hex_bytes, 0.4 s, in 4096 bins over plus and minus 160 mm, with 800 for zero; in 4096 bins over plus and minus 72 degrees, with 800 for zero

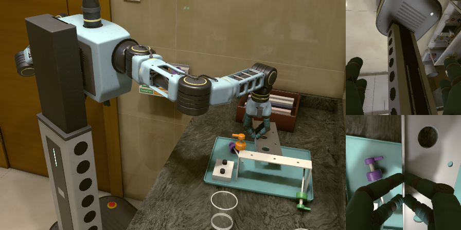R 294 732 1131, 0 100 0, 99 0 -11, 0, tips 19 -6 129, 19 7 130, -19 7 130, -19 -6 130. L -354 853 1557, -3 83 -56, 96 -12 -24, 112, tips 19 66 131, 19 -66 131, -19 -66 131, -19 66 131. Base. Camera 1644, 1 51 86, 100 -1 0

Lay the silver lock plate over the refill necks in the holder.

CF253E6417F97FB61FFFF8008008008008008008008008008008008008037FD7FF800800800000800800800800800800800800800800800800800800800
